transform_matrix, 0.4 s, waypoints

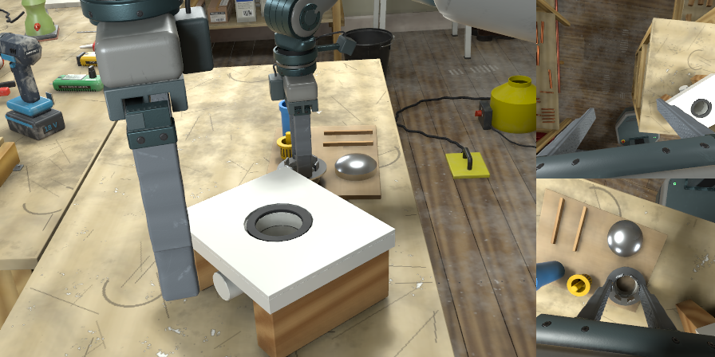R 493 -526 50, 0 -1 -100, 9 100 -1, 58. L 710 52 331, 0 0 -100, 0 -100 0, 128. Base. Camera 695 496 613, -12 -86 -50, -98 18 -8
right matrix: -0.996 0.086 0.002 0.493 0.086 0.996 -0.007 -0.526 -0.003 -0.006 -1.000 0.050; gripper: 0.058
left matrix: 1.000 0.001 -0.002 0.710 0.001 -1.000 0.002 0.052 -0.002 -0.002 -1.000 0.331; gripper: 0.128
base: 0.000 0.000 0.000

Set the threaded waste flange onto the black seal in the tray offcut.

right matrix: -0.998 0.055 0.002 0.494 0.055 0.998 -0.007 -0.525 -0.003 -0.007 -1.000 0.065; gripper: 0.047
left matrix: 1.000 0.001 -0.002 0.709 0.001 -1.000 0.002 0.052 -0.002 -0.002 -1.000 0.331
